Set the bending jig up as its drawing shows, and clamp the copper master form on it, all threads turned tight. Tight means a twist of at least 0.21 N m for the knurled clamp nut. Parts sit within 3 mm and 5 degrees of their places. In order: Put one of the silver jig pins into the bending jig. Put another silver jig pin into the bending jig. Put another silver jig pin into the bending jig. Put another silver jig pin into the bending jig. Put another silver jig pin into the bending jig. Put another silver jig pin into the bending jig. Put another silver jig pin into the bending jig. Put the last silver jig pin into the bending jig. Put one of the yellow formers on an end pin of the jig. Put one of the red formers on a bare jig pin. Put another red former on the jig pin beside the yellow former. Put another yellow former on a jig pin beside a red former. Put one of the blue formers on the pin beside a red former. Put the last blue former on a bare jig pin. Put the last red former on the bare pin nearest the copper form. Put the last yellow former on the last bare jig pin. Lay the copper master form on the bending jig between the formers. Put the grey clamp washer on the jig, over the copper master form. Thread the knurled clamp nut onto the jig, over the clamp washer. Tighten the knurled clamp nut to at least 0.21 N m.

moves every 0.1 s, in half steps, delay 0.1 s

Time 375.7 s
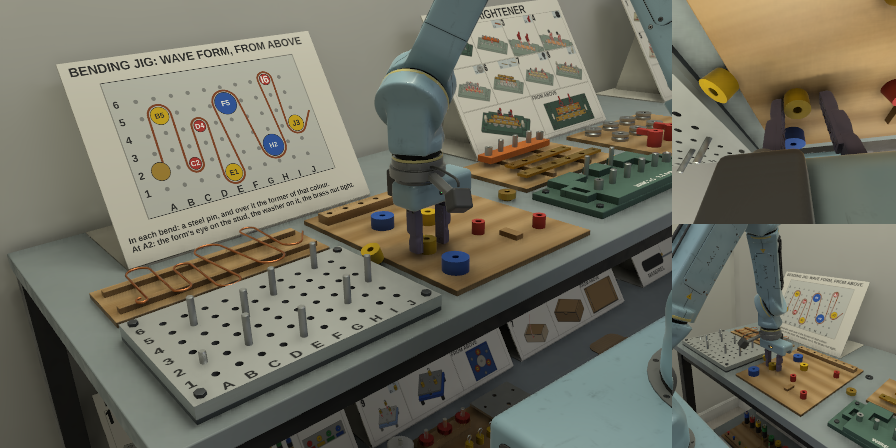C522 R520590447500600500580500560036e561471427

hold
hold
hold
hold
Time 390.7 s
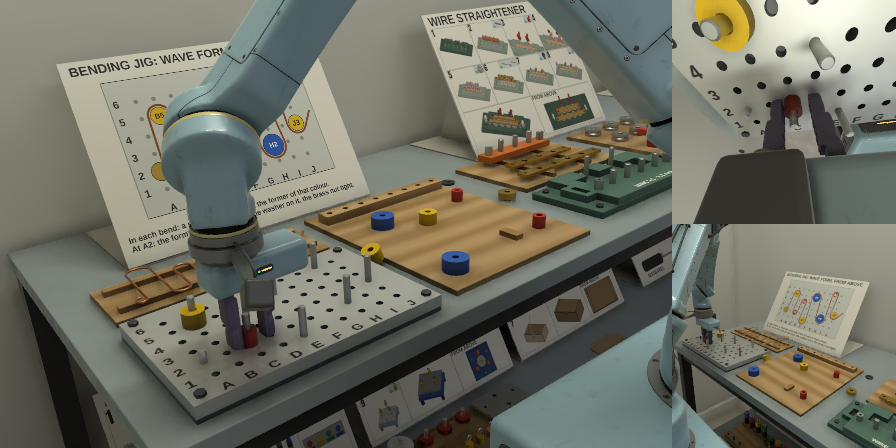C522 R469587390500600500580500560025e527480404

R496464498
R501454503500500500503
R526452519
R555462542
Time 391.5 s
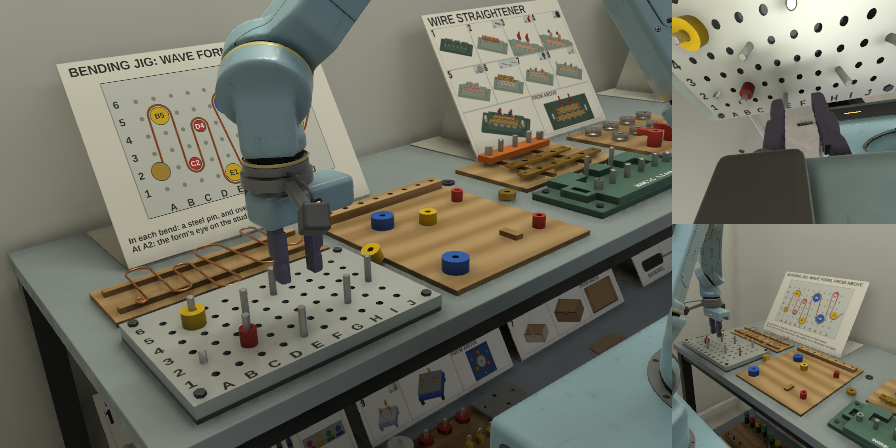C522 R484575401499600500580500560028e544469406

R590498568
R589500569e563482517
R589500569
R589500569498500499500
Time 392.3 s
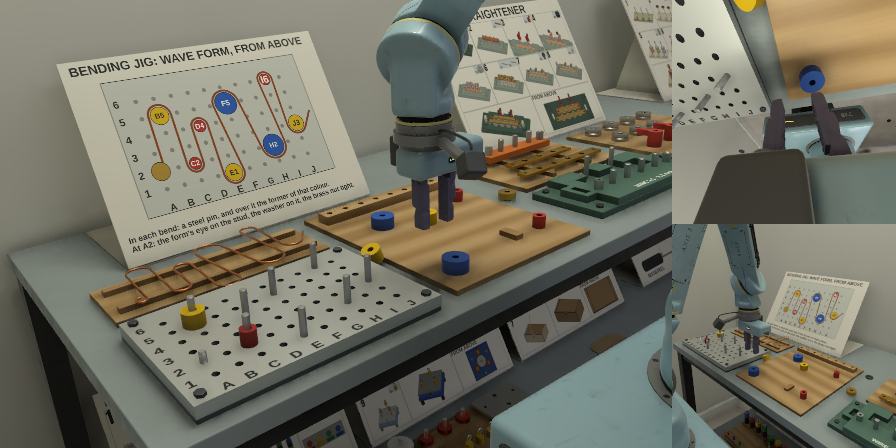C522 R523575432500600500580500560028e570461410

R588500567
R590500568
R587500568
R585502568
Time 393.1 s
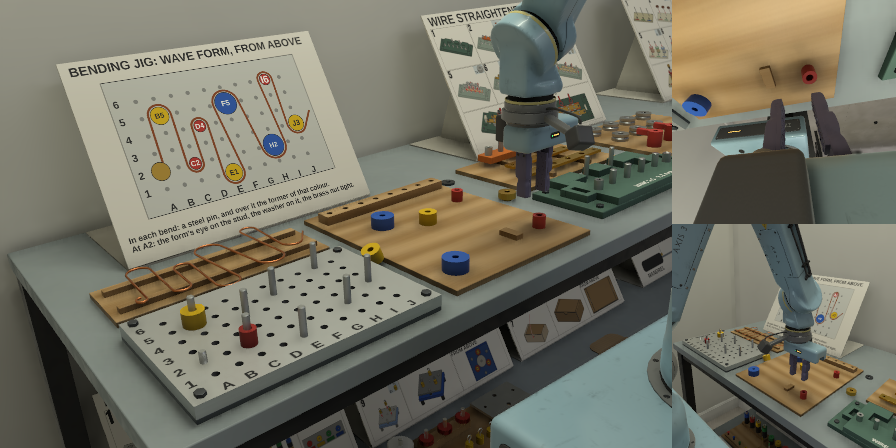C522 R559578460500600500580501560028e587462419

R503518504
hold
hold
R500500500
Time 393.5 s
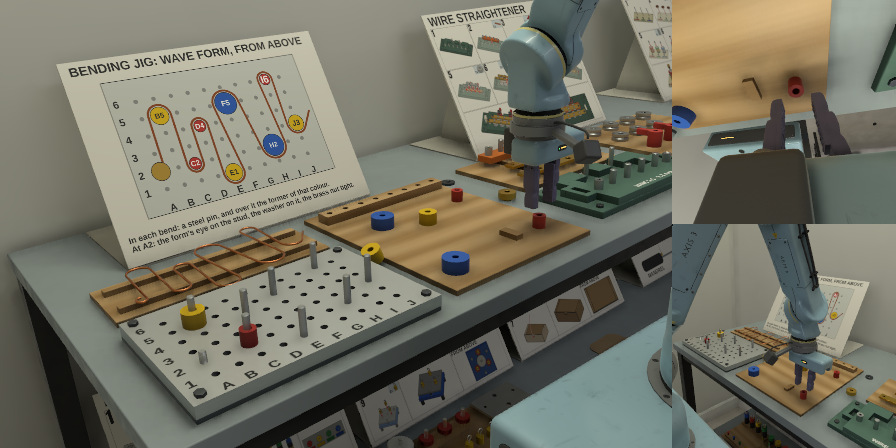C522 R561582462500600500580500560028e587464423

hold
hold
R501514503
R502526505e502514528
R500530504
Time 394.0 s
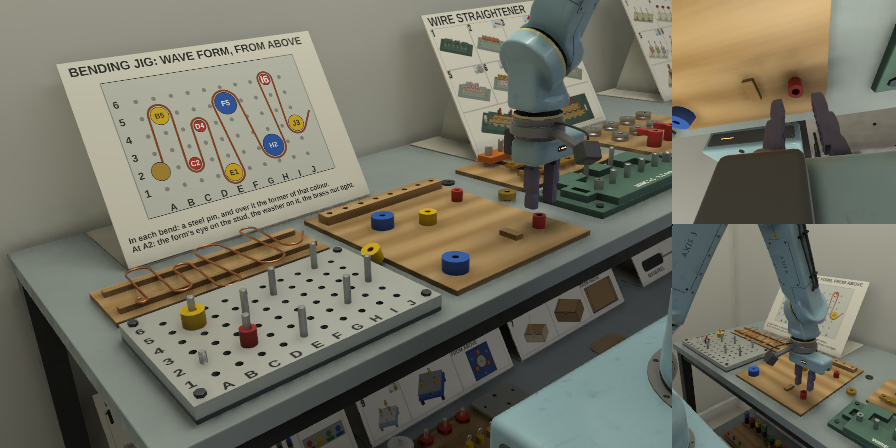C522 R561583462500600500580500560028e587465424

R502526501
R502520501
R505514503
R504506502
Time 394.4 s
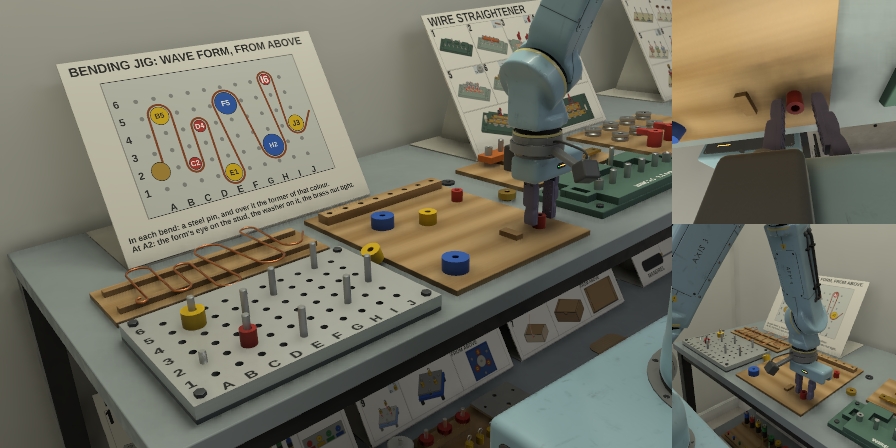C522 R561589463500600500580500560028e586468429

hold
hold
R500500500500500500472
hold
hold
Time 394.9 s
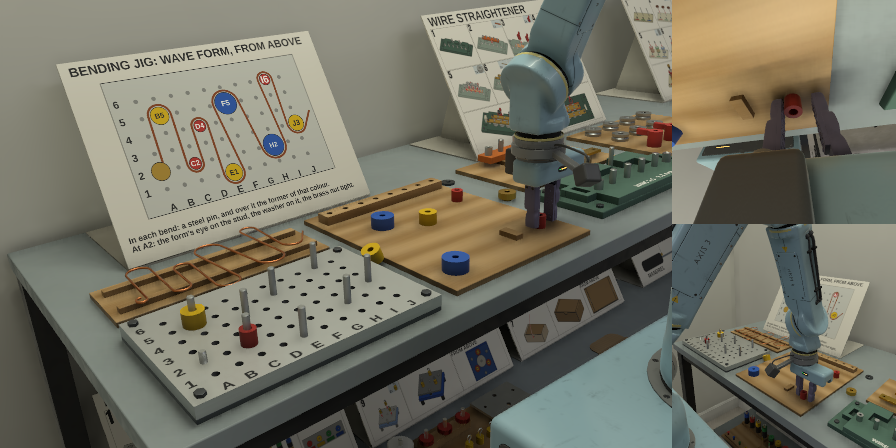C522 R562590463500600500580500560026e586468430

hold
hold
hold
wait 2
R500488500
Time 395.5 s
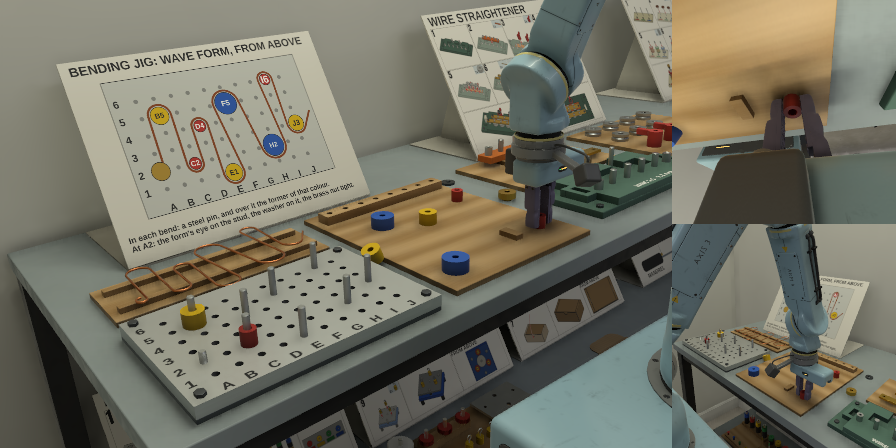C522 R562590463500600500580500560017e586468430

R496474498
R485450490
R467436482
R443442466
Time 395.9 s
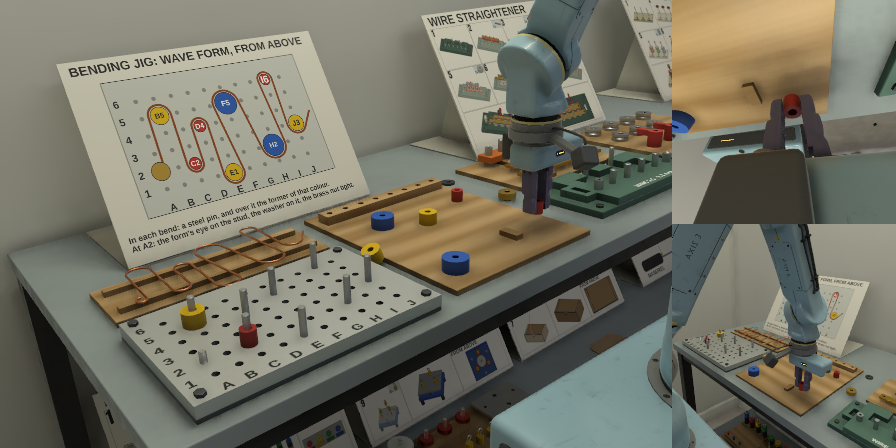C522 R560582462500600500580500559017e587465425

R422462454
R411482446
R407494444
R407498444
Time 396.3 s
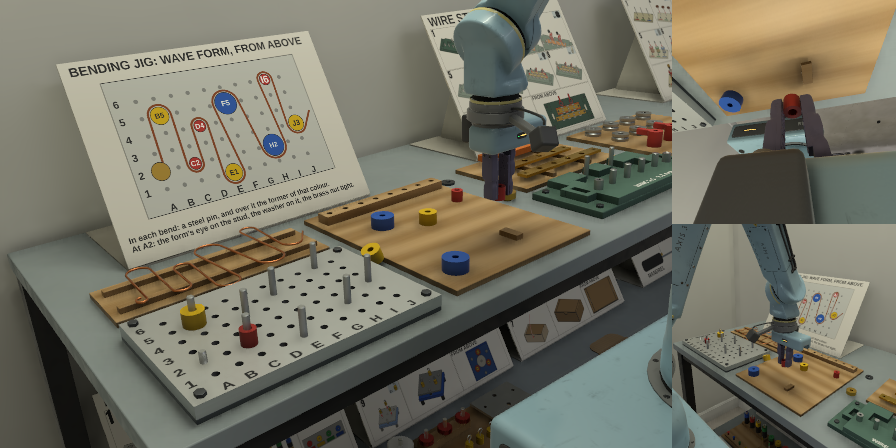C522 R543575451500600500580500560017e581461415

R407498444
R407498444500500500500
R406498446
R405498443e451512505
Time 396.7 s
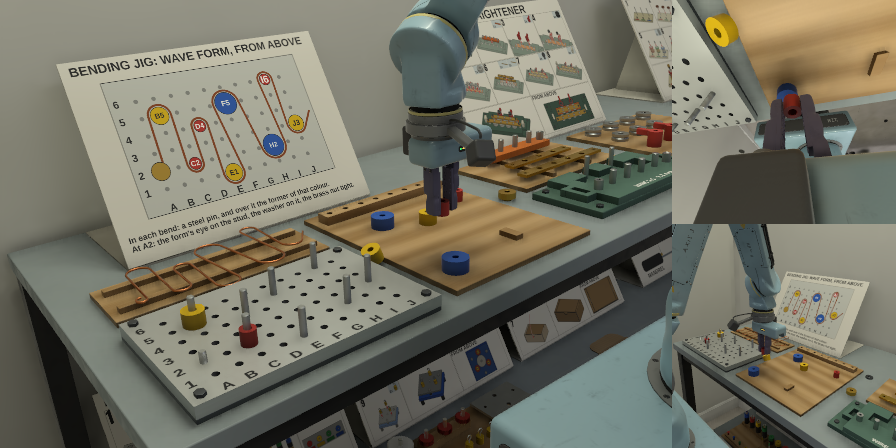C522 R522574439500600500580500560017e571462413

R407498444e451514505
R406500446e445516503
R405500443e441520498
R405498443e440522496
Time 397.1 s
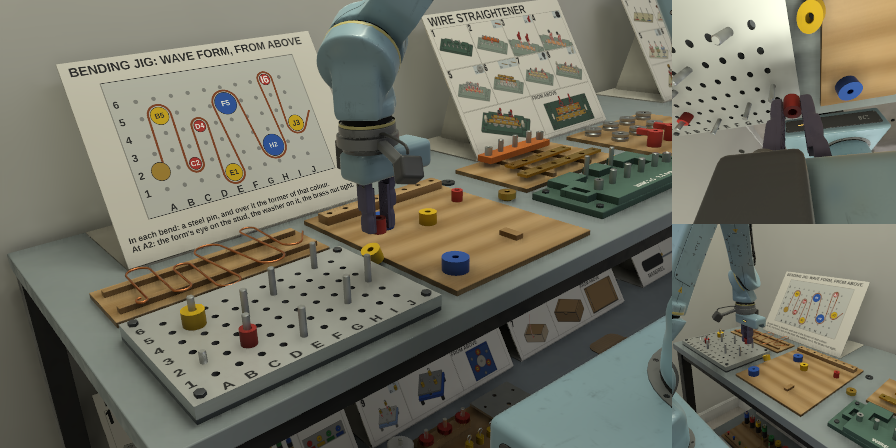C522 R504574428500600500580500560017e560465414

R407498444e438524495
R407498444e436526494
R407498444500498500500
R412498449
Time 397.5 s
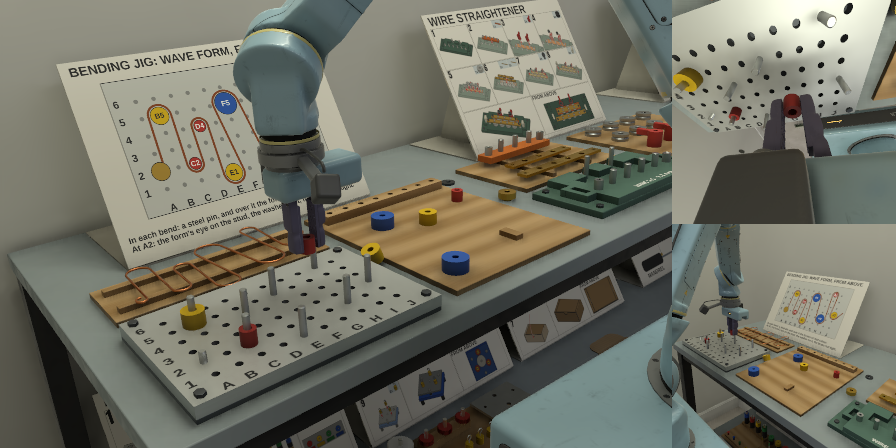C522 R481573414500600500580500560017e546470413

R421500453
R445504467
R471508482
R489508495
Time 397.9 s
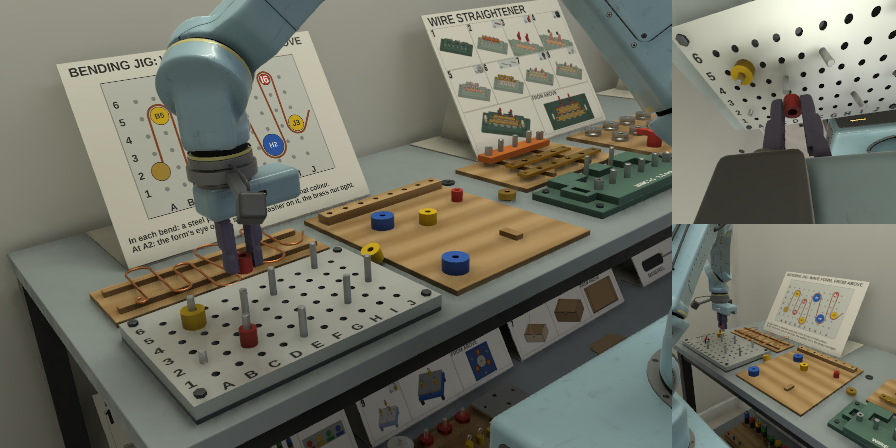C522 R467574405500600500580500560017e534476410

hold
hold
hold
hold
R502510496
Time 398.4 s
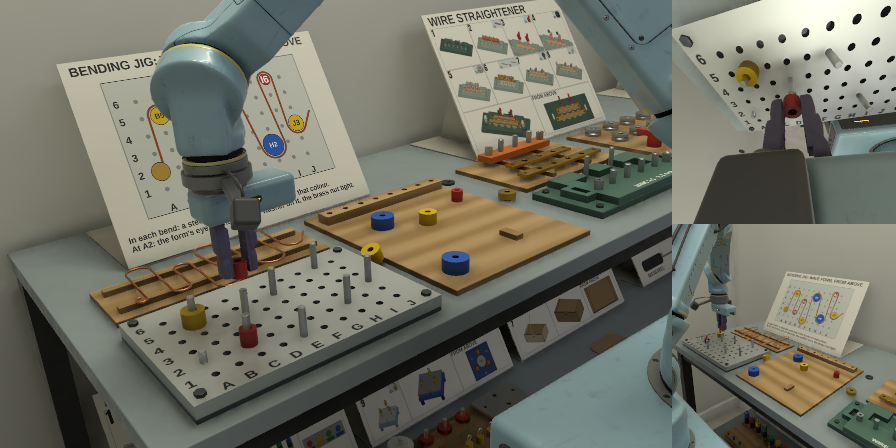C522 R466575404500600500580500560017e533477410

R503520495
R502522496
R503518499
R502522501
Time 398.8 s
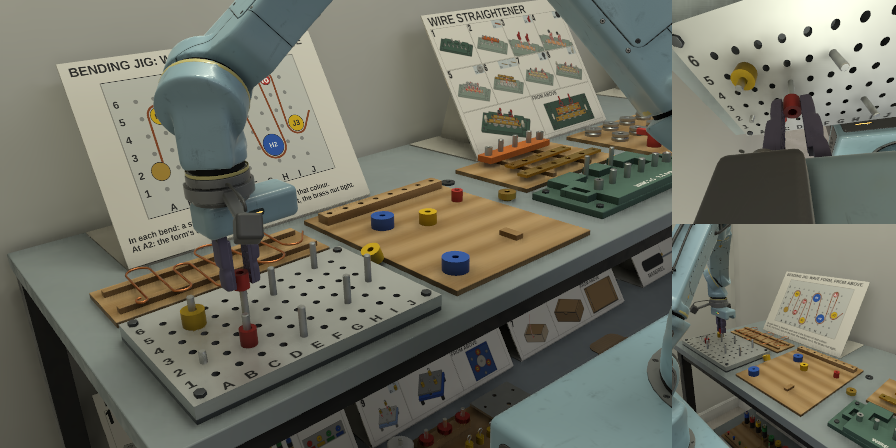C522 R467578404500600500580500560017e532478410

R500528500
R500530500
R500530500
R500524500
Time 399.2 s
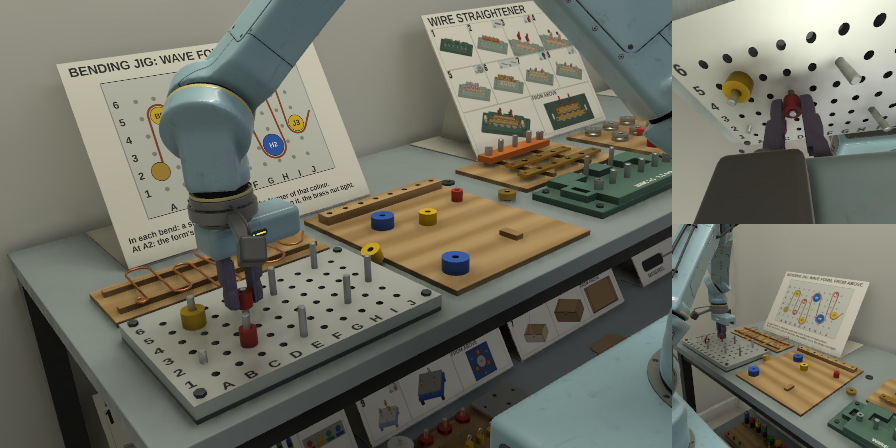C522 R467584404500600500580500560017e529480411

R500514500
hold
hold
R500502500500500500510
R500502500502500501508
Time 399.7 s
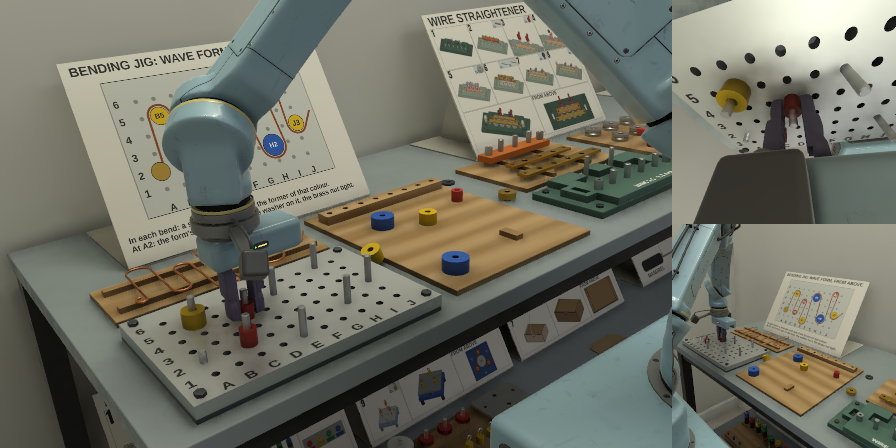C522 R467587404500600500580500560017e527481411

hold
hold
hold
hold
R500490500
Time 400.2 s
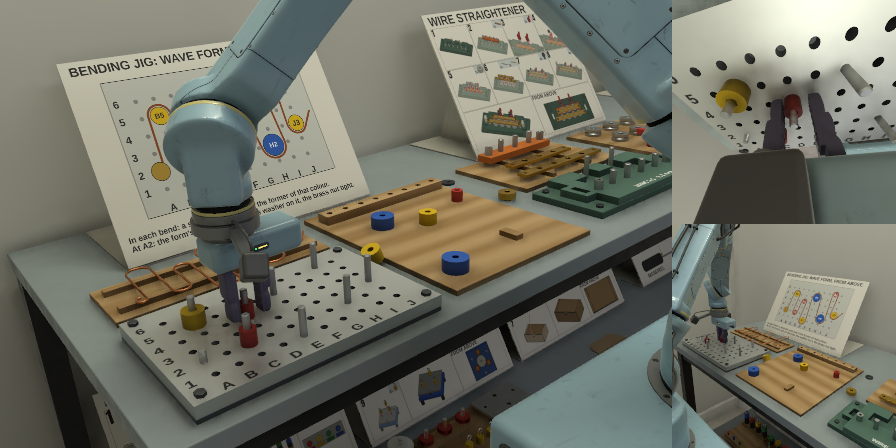C522 R467587404500600500580500560025e527481410

R498480499
R496464498
R501454503498500499511
R520452523e539476512
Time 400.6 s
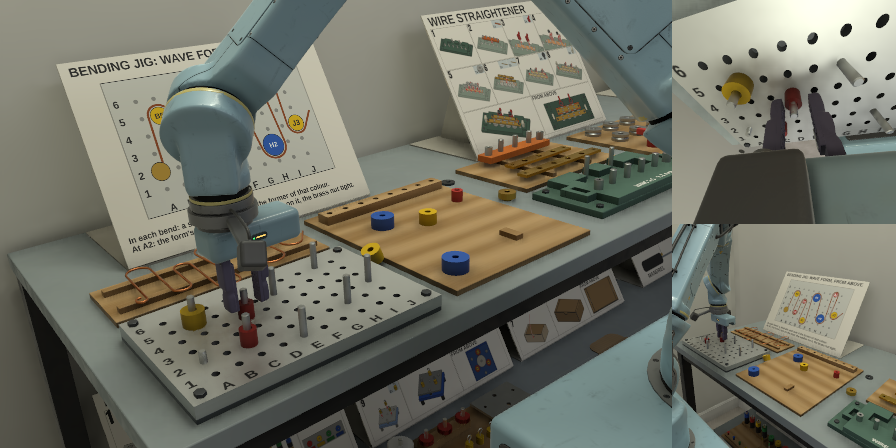C522 R466583404500600500580500560025e529480410

R541462549500500500500e550472520
R557480570e555474524
R566494579e555480529
R569500582
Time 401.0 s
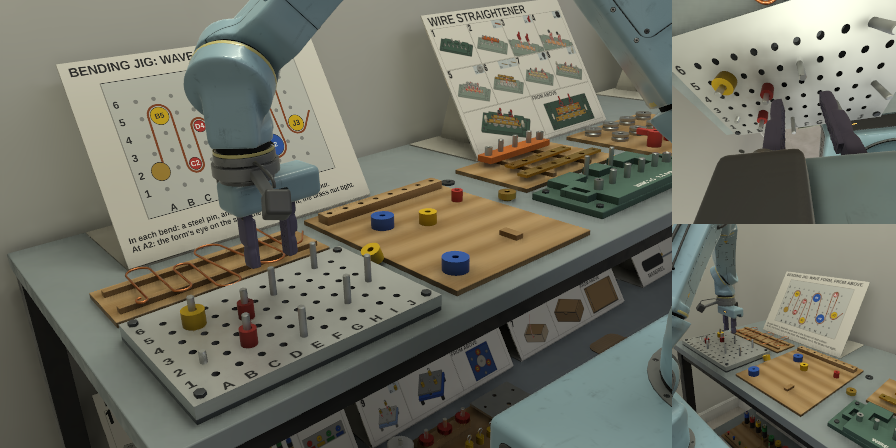C522 R474575413500600500580500560036e539474413

R569500582
R570498580
R570500580
R569500582
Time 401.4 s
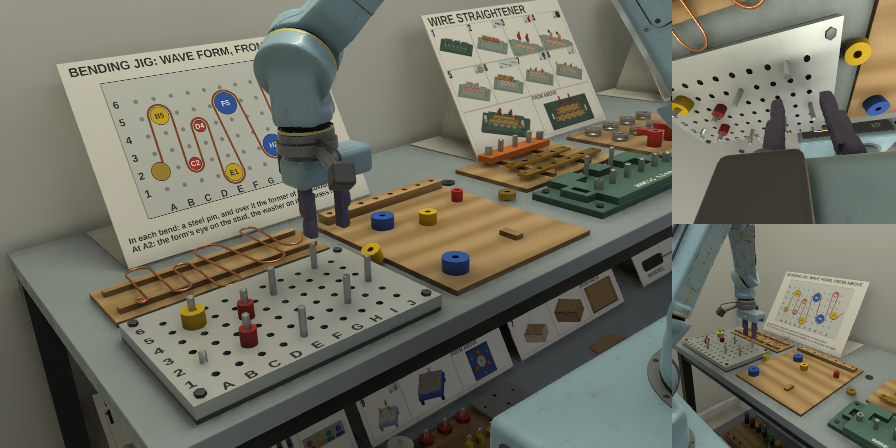C522 R489575431500600500580500560036e550471419

R569500582
R571500583
R569500582500502500500
R569500582e546504533
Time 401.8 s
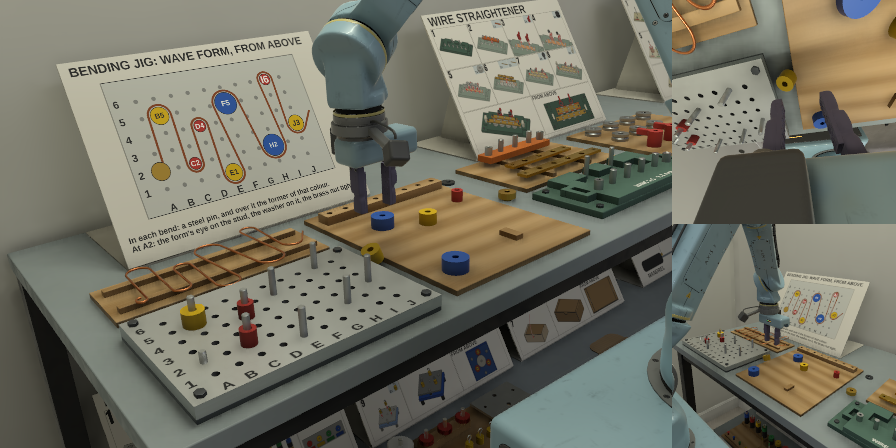C522 R505575449500600500580500560036e560469424

R566502579
R559518571
R546532556
R528534534
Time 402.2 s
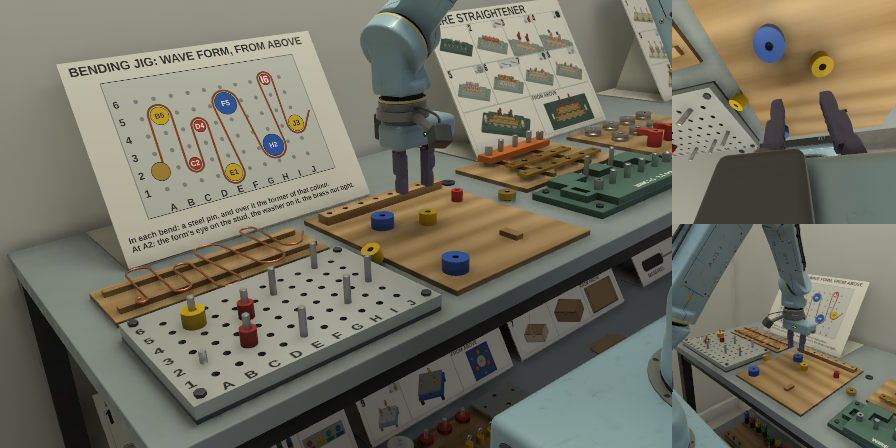C522 R519576466500600500580500560036e569471431

R514528513500500500500
R503518504
hold
hold
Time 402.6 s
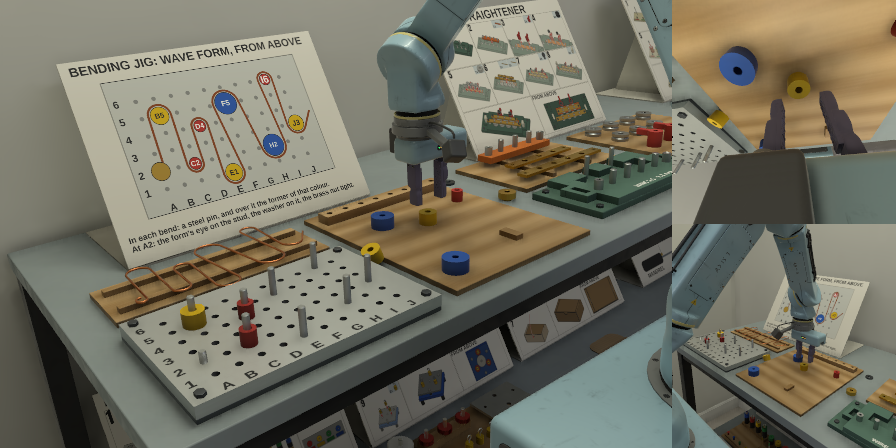C522 R523582471500600500580500560036e570474436

R500500500
hold
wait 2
R501512503500500500497
R502524505500500500497
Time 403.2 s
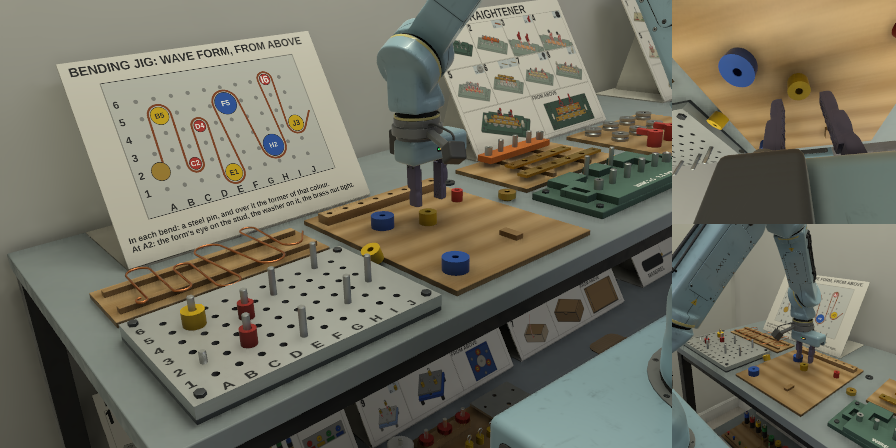C522 R523582471500600500580500560036e569474436

R501528503
R502526501
R504522502
R503514504
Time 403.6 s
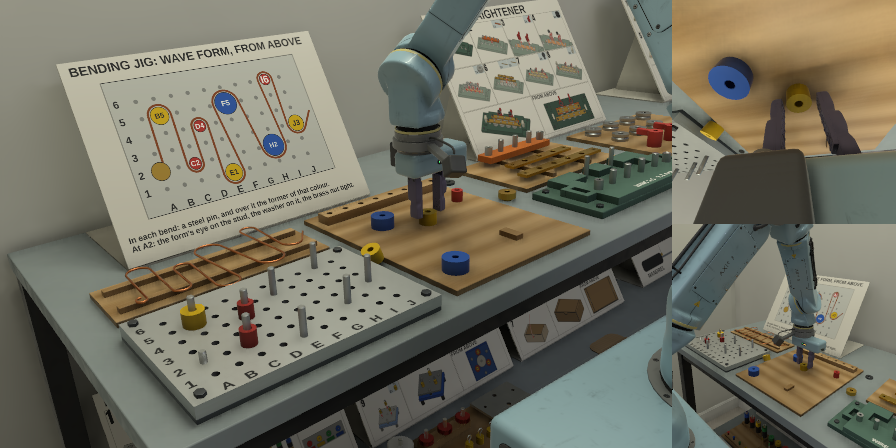C522 R523588471500600500580500560033e568477439

R502506501
R502502501
hold
R500500500500500500467
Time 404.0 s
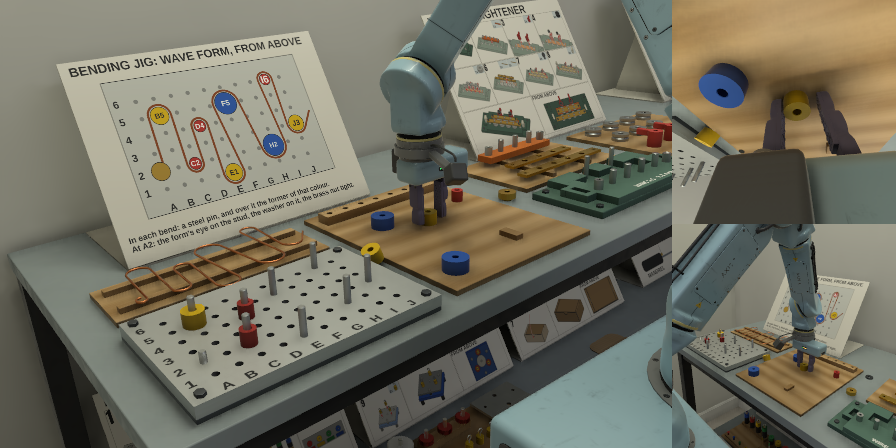C522 R523590472500600500580500560033e567478440

hold
hold
hold
hold
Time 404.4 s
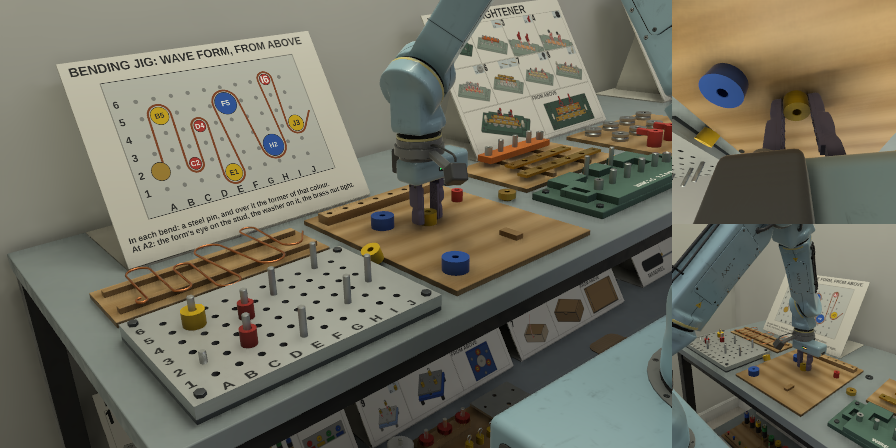C522 R523590472500600500580500560024e567478440

hold
R500488500
R499472497
R492450485
R481434466
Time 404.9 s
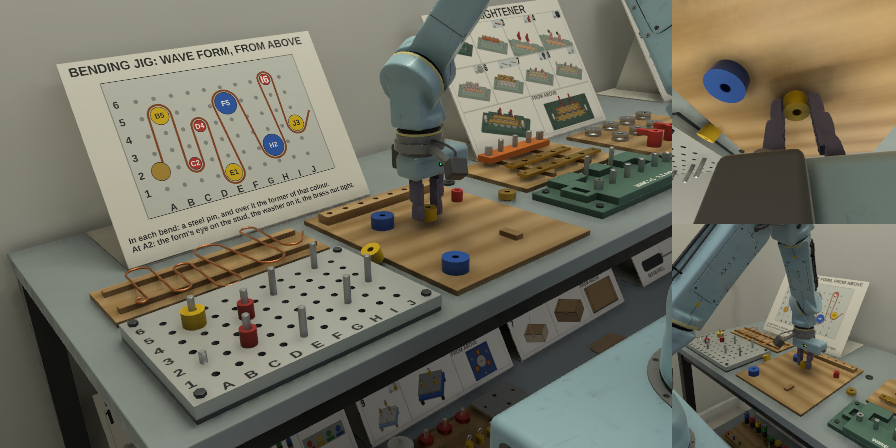C522 R523587472500600500580500560024e568476439

R467444440
R455462418
R450482410
R448492404
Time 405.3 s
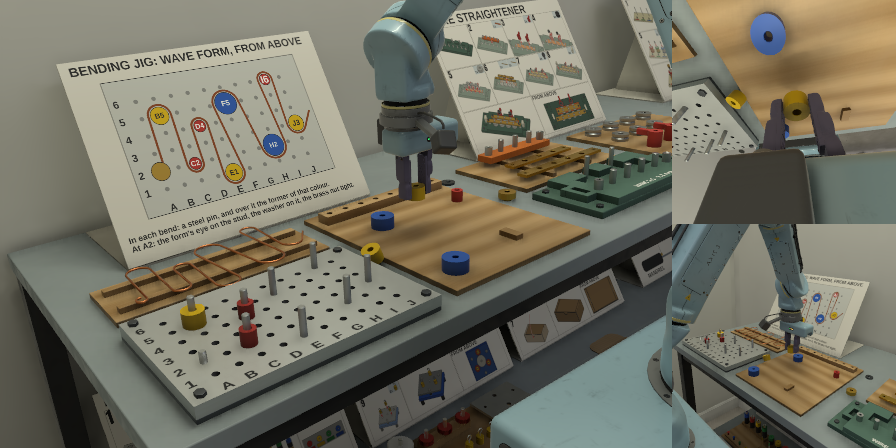C522 R518576462500600500580500560024e567469427

R447498403e472492466
R447496403e471494468
R447496403e466496468
R445498402
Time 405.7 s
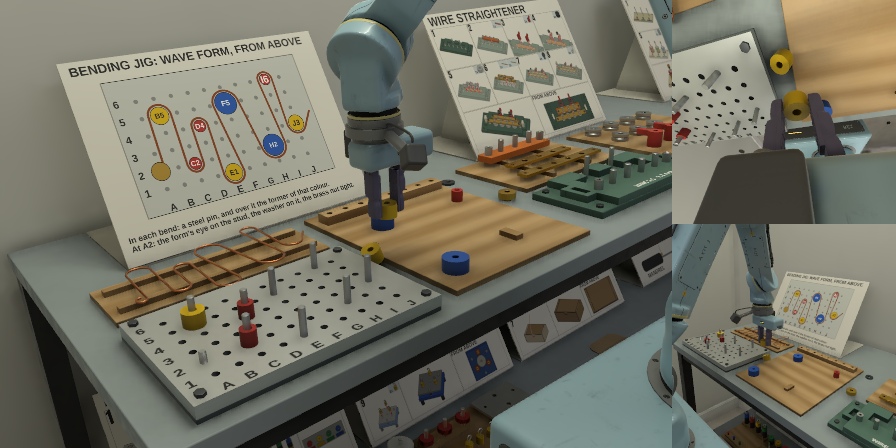C522 R507574441500600500580500560024e561467419

R447498403
R448498406500500500500
R446496405
R446498405
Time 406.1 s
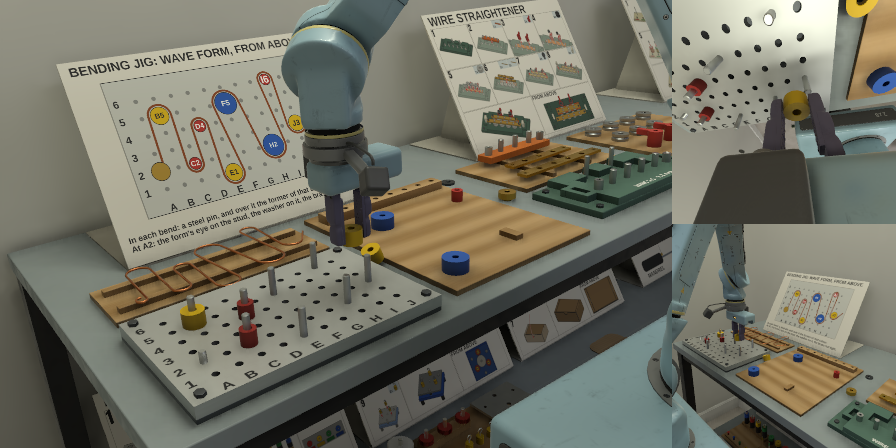C522 R494574417500600500580500560024e553466412

R452498410
R455498418
R470504443
R483508470
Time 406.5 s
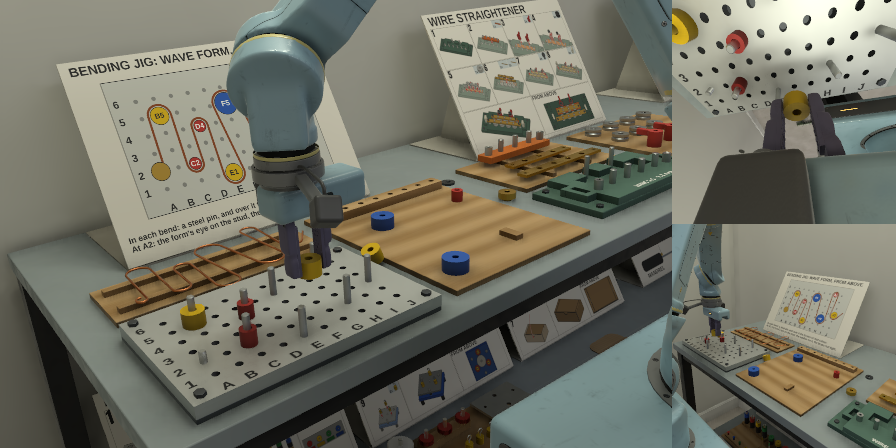C522 R483573398500600500580500560024e544468405

R494508490
hold
R500500500
hold
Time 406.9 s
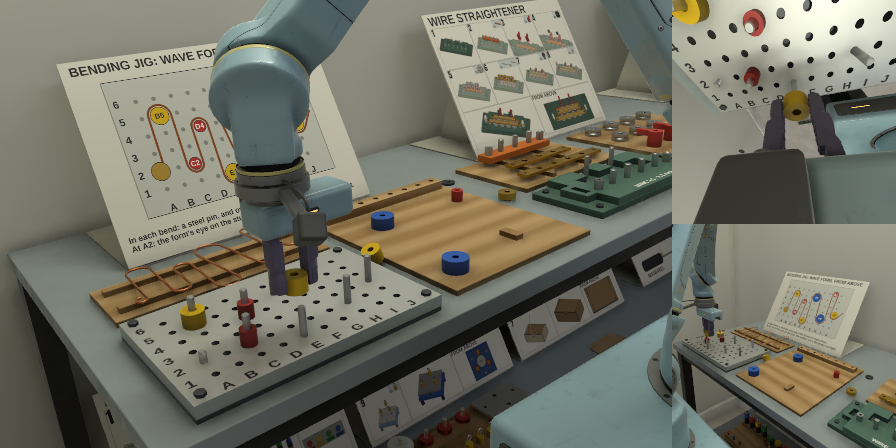C522 R481575394500600500580500560024e541469403

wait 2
R502504496
R505510494
R506514492
R505514494
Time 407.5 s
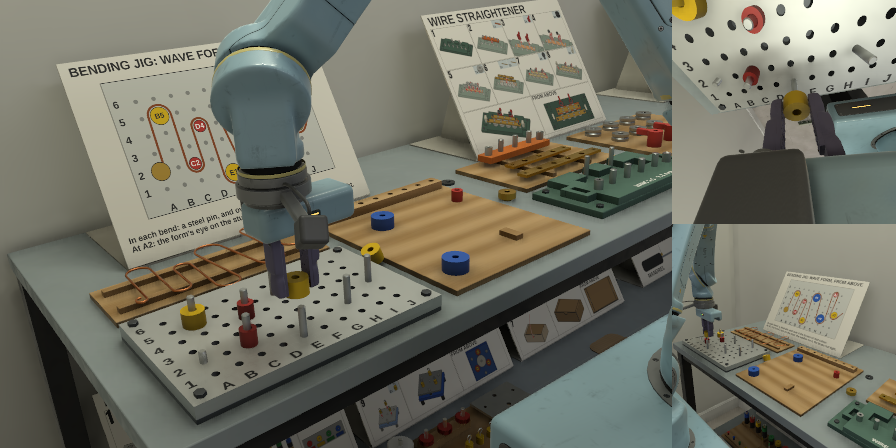C522 R481575393500600500580500560024e541469403

R502514496
R500516500
R500522500
R500528500
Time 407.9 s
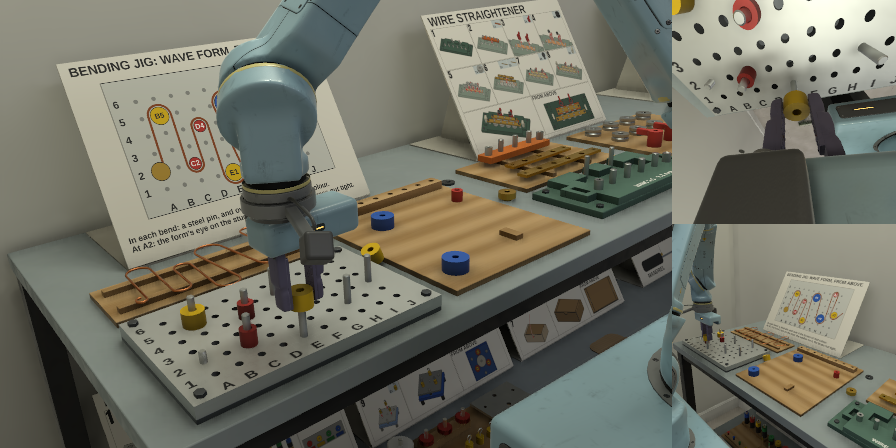C522 R482579392500600500580500560024e539470403

R502530501e482516509
R502530501e482516509
R500522500e485510504
R498512499e490506502
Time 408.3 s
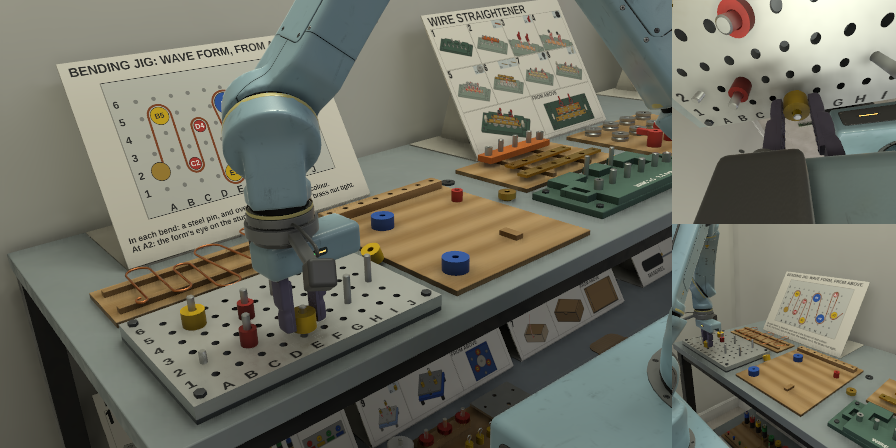C522 R482585392500600500580500560024e535473405

R500506500
hold
hold
R500500500500500500510
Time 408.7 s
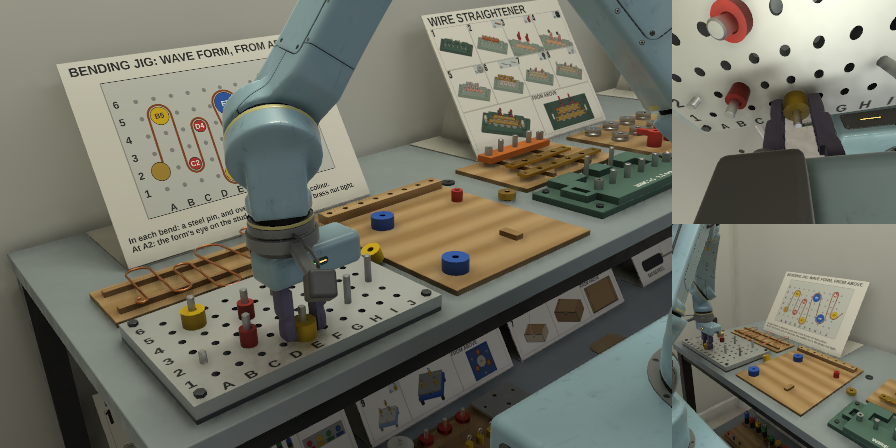C522 R482587392500600500580500560024e534474405

R500500500500500500509
hold
hold
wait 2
R498492499
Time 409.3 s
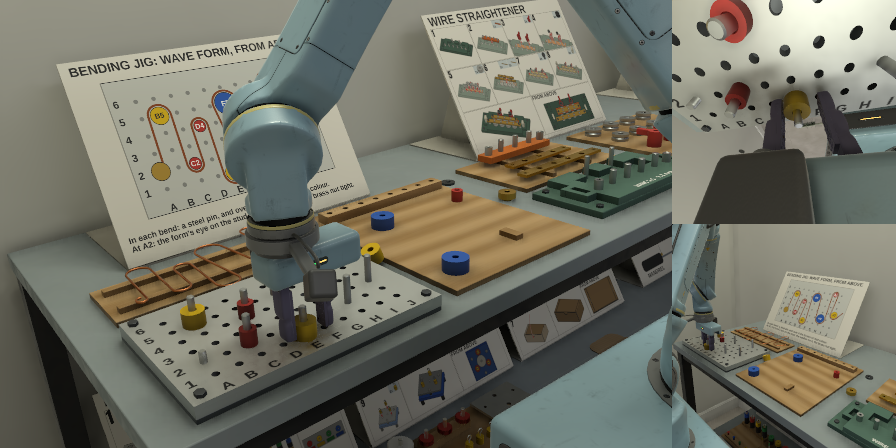C522 R482587392500600500580500560033e534474405

R498482499
R498464499
R502452501500500500511
R520452518
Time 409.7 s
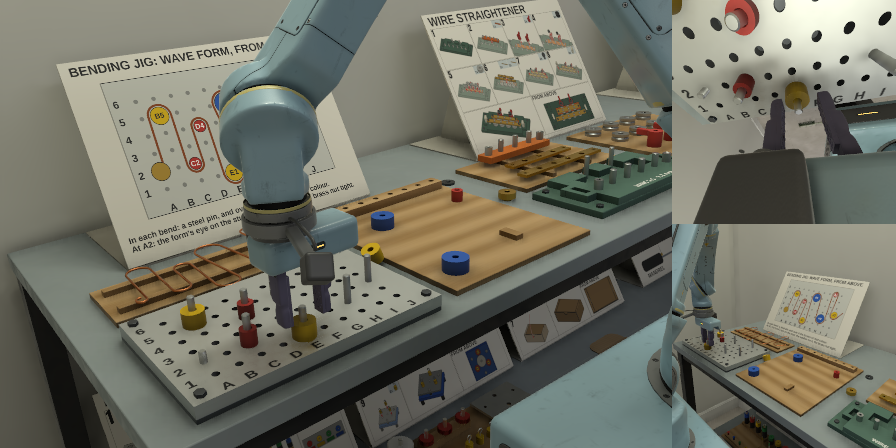C522 R482581392500600500580500560033e537472404

R544464537
R563480555
R571492561
R575500565
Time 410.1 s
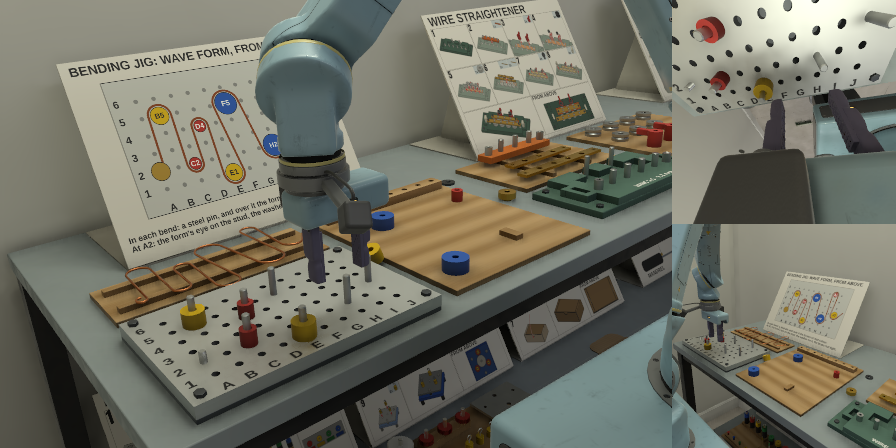C522 R492575401500600500580500560044e548466405

R577500566
R576500563
R576500563
R575500565
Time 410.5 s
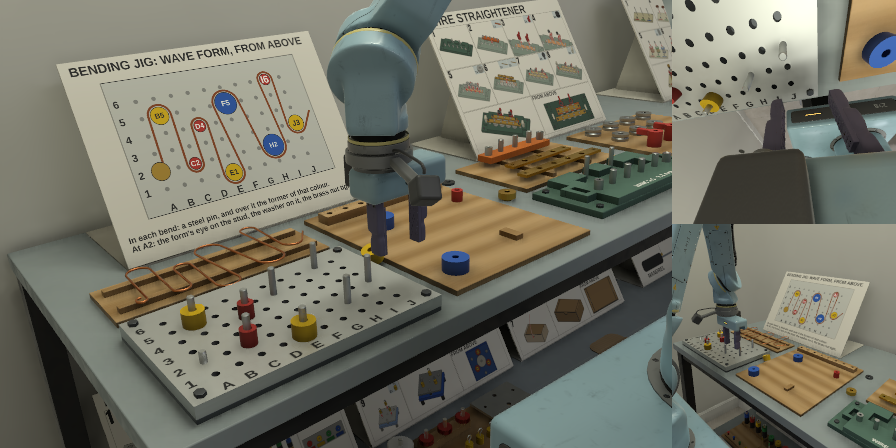C522 R509575415499600500580500560044e560462407

R572502563
R561518554
R545534540e509510536
R526534524
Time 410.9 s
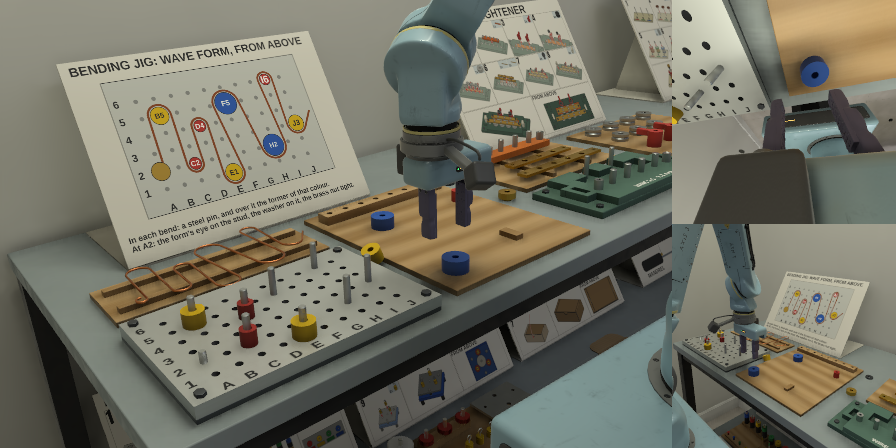C522 R523577428500600500580500560044e568461409

R514526509
R504514502
R500506500
hold
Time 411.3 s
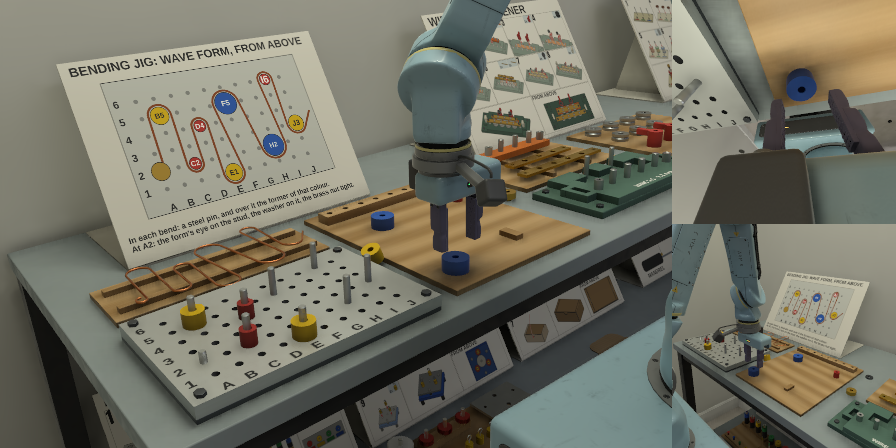C522 R525582430500600500580500560044e567463414

R500500500
hold
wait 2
R499514502500500500497
R498526504
